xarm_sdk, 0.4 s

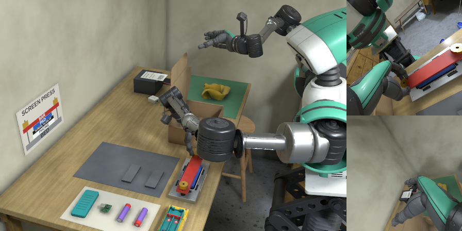R 504 -208 360, 95 3 -30, 4 -100 4, 96, tips 15 -12 123, 21 106 124, 4 106 125, -13 107 122, -28 104 102. L 438 87 57, -1 0 -100, 100 -1 -1, 23, tips 14 -28 124, 24 -65 125, 5 -67 125, -10 -43 56, -22 -42 51. Base. Camera 211 1113 826, 26 -82 -51, -95 -31 2
right.set_servo_cartesian([504.2, -207.7, 360.0, 172.3, -72.6, 9.7])
right.set_gripper_position(850)
right.move_thumb(15.0, -12.0, 123.1)
right.move_index(21.1, 105.6, 124.2)
right.move_middle(4.0, 106.3, 125.3)
right.move_ring(-12.5, 106.7, 121.6)
right.move_little(-28.1, 104.4, 102.2)
left.set_servo_cartesian([438.1, 87.3, 56.9, -179.5, -0.2, 89.4])
left.set_gripper_position(205)
left.move_thumb(14.3, -28.0, 123.9)
left.move_index(23.5, -64.8, 124.7)
left.move_middle(5.3, -67.3, 124.8)
left.move_ring(-9.9, -43.3, 55.6)
left.move_little(-21.8, -41.8, 50.8)
base.move(0.0, 0.0, 0.0)

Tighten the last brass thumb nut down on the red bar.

right.set_servo_cartesian([504.3, -208.2, 359.7, 172.4, -72.6, 9.6])
left.set_servo_cartesian([437.5, 87.0, 56.5, -179.5, -0.3, 89.5])
left.set_gripper_position(335)
left.move_thumb(15.3, -19.7, 123.9)
left.move_index(23.5, -71.9, 124.7)
left.move_middle(6.3, -72.7, 124.8)
left.move_ring(-9.9, -42.1, 60.9)
left.move_little(-21.9, -40.7, 54.9)
base.move(0.0, 0.1, 0.0)
